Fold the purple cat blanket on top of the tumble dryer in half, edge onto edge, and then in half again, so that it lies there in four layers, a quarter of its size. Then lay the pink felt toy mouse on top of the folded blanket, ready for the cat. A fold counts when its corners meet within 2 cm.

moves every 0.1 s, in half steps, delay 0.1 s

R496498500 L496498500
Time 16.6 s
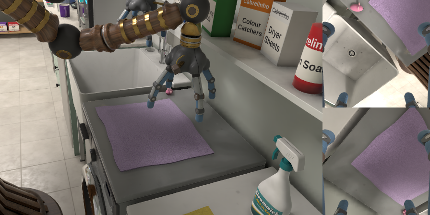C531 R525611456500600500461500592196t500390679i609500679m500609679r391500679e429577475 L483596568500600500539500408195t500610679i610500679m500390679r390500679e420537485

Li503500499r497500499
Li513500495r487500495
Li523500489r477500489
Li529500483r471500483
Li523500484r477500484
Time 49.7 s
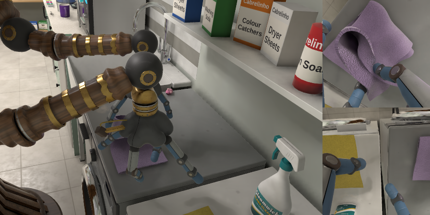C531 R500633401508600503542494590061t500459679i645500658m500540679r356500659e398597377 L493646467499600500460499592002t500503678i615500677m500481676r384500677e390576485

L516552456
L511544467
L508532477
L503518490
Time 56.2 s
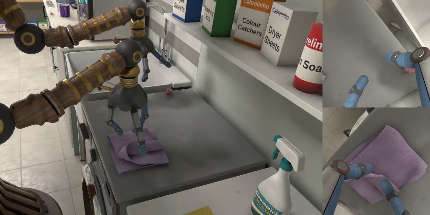C531 R480649464500600500592500540030t500475679i646500657m500525679r354500657e406601394 L486635550508600503455501589055t500537679i646500657m500463679r356500660e385591513

hold
R498498500
hold
R496500500
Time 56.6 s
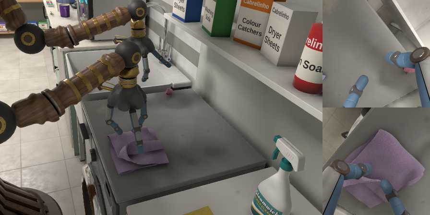C531 R480650465500600500592499539030t500475679i646500657m500525679r354500657e406601394 L486635550508600503455501589055t500537679i646500657m500463679r356500660e385591513

R494514497
R489530491
R487538487
R490536483
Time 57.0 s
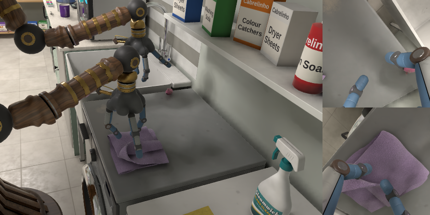C531 R479656464501600500592499539030t500475679i646500657m500525679r354500657e402602394 L486635550508600503455501589055t500537679i646500657m500463679r356500660e385591513

R500524474500500502500
R511512463
R519504460500500500500
R519500460
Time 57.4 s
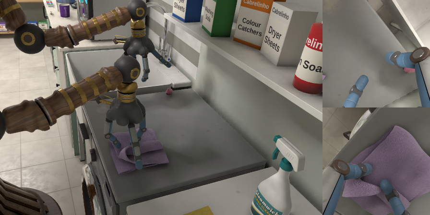C531 R481660456500600501592500539030t500475679i646500657m501525679r354500657e401601390 L486635550508600503455501589055t500537679i646500657m500463679r356500660e385591513

R515498465
R512498473
R507498485
Rm499500500
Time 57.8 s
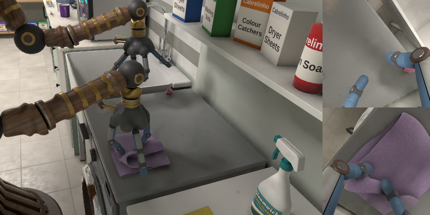C531 R484660450500600501592500539030t500475679i646500657m501525679r354500657e401600387 L486635550508600503455501589055t500537679i646500657m500463679r356500660e385591513

hold
hold
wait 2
R504498498t500496500m499505500
R509498493t500490500m499513499
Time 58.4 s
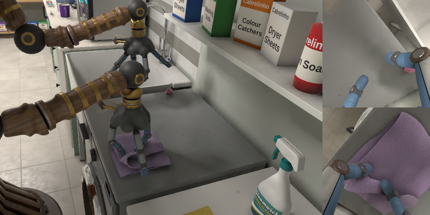C531 R485660450500600500592500539031t500474679i646500657m500525679r354500657e402600387 L486635550508600503455501589055t500537679i646500657m500463679r356500660e385591513

R513498491t500485500m499520499
R513498491t500483500m500522500
R513498493t500483500m500518501
R511498493t500483500m500517501
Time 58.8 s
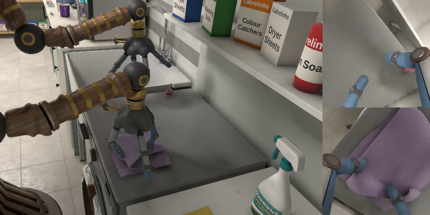C531 R489660448500600500592500539078t500452679i646500657m500549679r354500657e404599387 L486635550508600503455501589055t500537679i646500657m500463679r356500660e385591513

R511498491t500486500m500514501
R511498493m500510500
R513498491m500506500
R513500489m500504500
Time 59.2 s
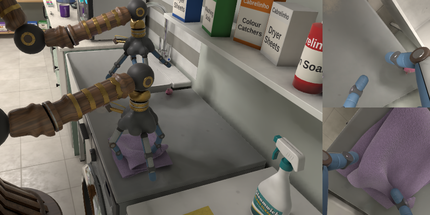C531 R491660446500600500592500539100t500441679i646500657m500560679r354500657e407598386 L486635550508600503455501589055t500537679i646500657m500463679r356500660e385591513

R511500489
R511498491
R511498491m500501500
R511498491
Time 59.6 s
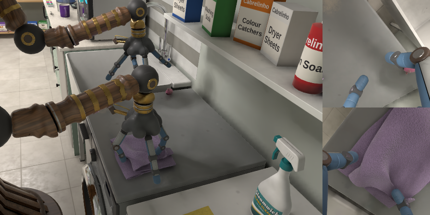C531 R495660444500600500592500539101t500441679i646500657m500562679r354500657e409597385 L486635550508600503455501589055t500537679i646500657m500463679r356500660e385591513

R511498489m499500500
R511498487
R511498487m499499500
R511496487
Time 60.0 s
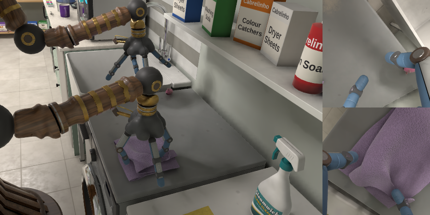C531 R498660441500600500592500539101t500441679i646500657m500561679r354500657e411596383 L486635550508600503455501589055t500537679i646500657m500463679r356500660e385591513

R509496487m500499500
R507498487m500499500
R505498488
R505496488
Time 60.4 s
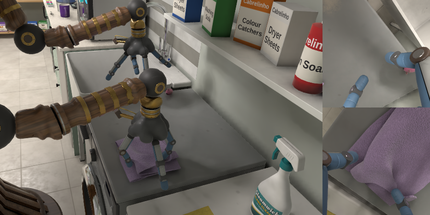C531 R500660438500600500592500539100t500441679i646500657m500560679r354500657e412595382 L486635550508600503455501589055t500537679i646500657m500463679r356500660e385591513

R503496492
hold
hold
hold
R496486498t500505500m500495500
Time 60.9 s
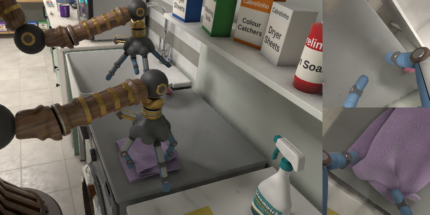C531 R501660437500600500592500539100t500441679i646500657m500560679r354500657e412594381 L486635550508600503455501589055t500537679i646500657m500463679r356500660e385591513

R496472498t500511500m500490500
R496464496t500512500m500488500
R496462496t500506500m500489500e519484482
R496460496t500505500m500495500e526476470
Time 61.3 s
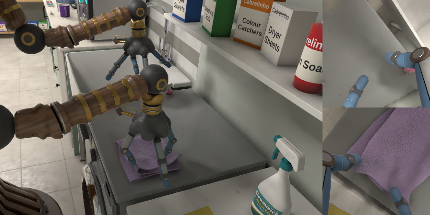C531 R500654436500600500592500539079t500452679i646500657m500550679r354500657e413593379 L486635550508600503455501589055t500537679i646500657m500463679r356500660e385591513

R496464496498500500500t500502500m500499500e522480476
R496478498t500507498i497500502m500493498r503500502e513490491
Rt500501500i501500500m500498500r499500500e508496499
R496498502t500504499i499500501m500495499r501500501
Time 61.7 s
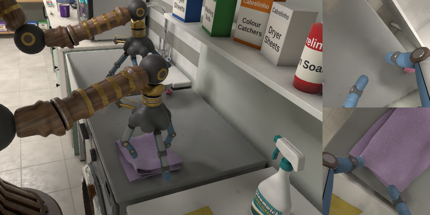C531 R500649436500600499592500539067t500457678i644500659m500544678r356500659e416590376 L486635550508600503455501589055t500537679i646500657m500463679r356500660e385591513

Rt500498501i502500499m500502501r498500499
hold
hold
R483504491t500505500m500495500
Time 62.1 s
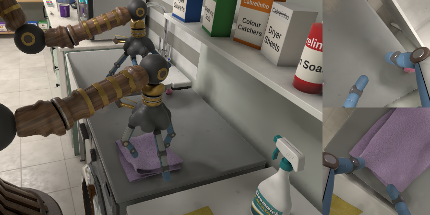C531 R500649436500600499592500539069t500456679i646500657m500544679r353500657e416591376 L486635550508600503455501589055t500537679i646500657m500463679r356500660e385591513

R466508481t500512500m500489500
R458512474t500512500m500488500
R456512474502502500500t500501500m500499500
R462510477t500507497i498500502m500490496r502500502
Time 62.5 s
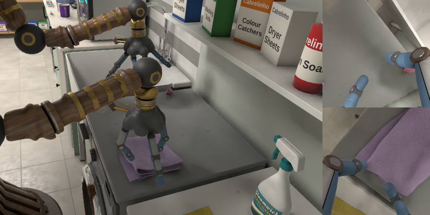C531 R493651431500600500592500539048t500467679i646500657m500535679r354500657e405593373 L486635550508600503455501589055t500537679i646500657m500463679r356500660e385591513

R470508482t500503500i499500500m500498500r501500500
R483504491m500497501 L498500502
Rt500500501i501500499m500499502r499500499
Rt500508496i502500498m500488495r498500498
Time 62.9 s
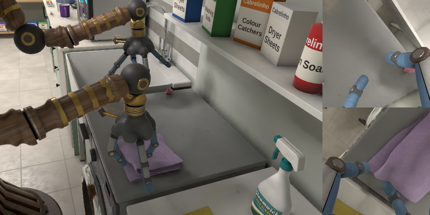C531 R489653428500600501592499538043t500470679i641500662m500532679r358500661e401594372 L486635550508600503455501589055t500537679i646500657m500463679r356500660e385591513

Rt500501500i505500496m500498500r495500496
R496498500
R488500499t500496502
R482502500498498500500
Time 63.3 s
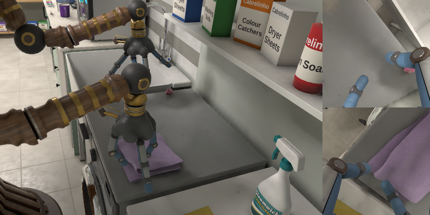C531 R488653428500600500592500538037t500472678i644500660m500528678r356500660e400594372 L486635550508600503455501589055t500537679i646500657m500463679r356500660e385591513

R482506500
R486510499
R488514497i502500498r498500498
R488512495
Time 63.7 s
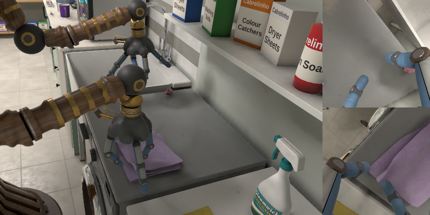C531 R485655428500600500592500539039t500470679i644500659m500529679r356500659e398595371 L486635550508600503455501589055t500537679i646500657m500463679r356500660e385591513

R485510493
R483508491i503500497r497500497
R483508491
R487508493
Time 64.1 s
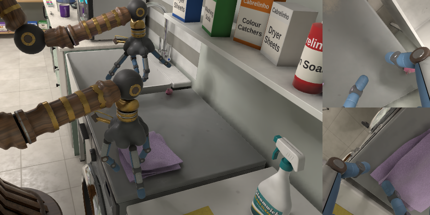C531 R483658426500600500592500539039t500470679i644500660m500529679r356500660e394595370 L486635550508600503455501589055t500537679i646500657m500463679r356500660e385591513

R492504495
hold
hold
hold
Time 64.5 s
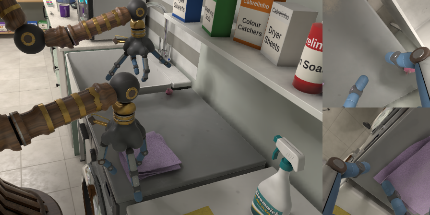C531 R482659425500600500592500539040t500470679i644500660m500529679r356500660e393595370 L486635550508600503455501589055t500537679i646500657m500463679r356500660e385591513

R492504497
R485508491
R483510489
R483510489
hold
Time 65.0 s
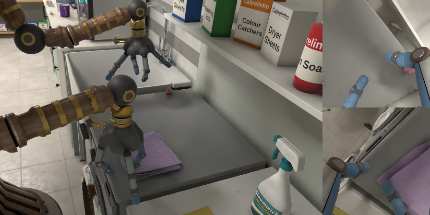C531 R479661423500600500592500539040t500470679i644500660m500529679r356500660e390595368 L486635550508600503455501589055t500537679i646500657m500463679r356500660e385591513

hold
hold
hold
R500480504502502500500
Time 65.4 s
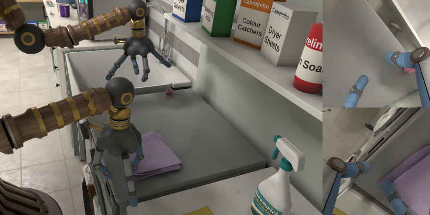C531 R479661423500600500592500539040t500470679i644500660m500529679r356500660e390595368 L486636550508600503455501589055t500537679i646500657m500463679r356500660e385591513

R507466507
R521470514
R536482521
R540494523
